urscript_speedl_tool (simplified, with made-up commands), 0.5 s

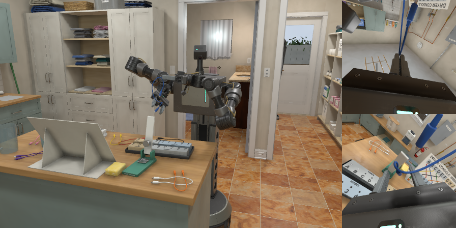R -81 370 1558, -15 37 -92, -68 -71 -18, 54. L -40 187 1563, -97 -14 -20, 20 0 -98, 2. Base. Camera 631, 0 25 97, 100 0 0

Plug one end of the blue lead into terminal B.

right: speedl(in_tool([0.000, -0.001, 0.000, 0.00, 0.00, 0.00]), a=5)
right: rq_move(231)
left: speedl(in_tool([0.000, 0.000, 0.000, 0.00, 0.00, 0.00]), a=5)
left: rq_move(246)
set_base([0.000, 0.000, 0.000])
